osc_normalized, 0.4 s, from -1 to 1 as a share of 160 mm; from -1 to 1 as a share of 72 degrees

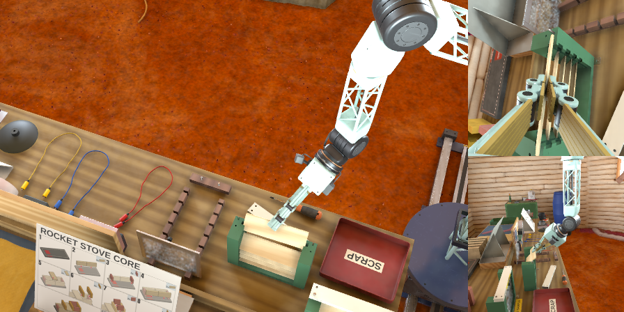R 711 511 222, 40 65 -65, 0 -71 -71, 4. Base. Camera 539 1312 1822, 20 -51 -84, -93 -36 0

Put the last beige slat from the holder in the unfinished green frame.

[-0.015, 0.143, -0.143, 0.002, -0.005, -0.006, 1.00, 0.000, 0.000, 0.000]
